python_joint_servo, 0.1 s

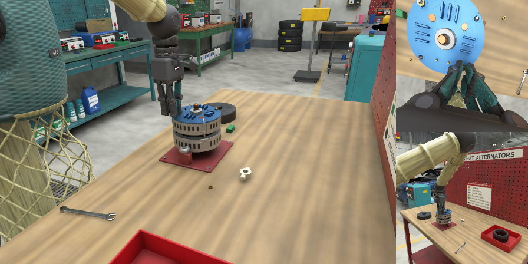R joints 130 41 36 118 -72 -57 82, 649 -225 153, 0 -1 -100, -41 -91 1, 9. Torso joints 702. Camera 802 -954 424, -10 90 -42, 100 9 -4
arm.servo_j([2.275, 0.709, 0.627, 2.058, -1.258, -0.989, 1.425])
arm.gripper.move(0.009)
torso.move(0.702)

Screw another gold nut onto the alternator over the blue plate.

arm.servo_j([2.301, 0.672, 0.581, 2.051, -1.220, -0.939, 1.795])
arm.gripper.move(0.007)
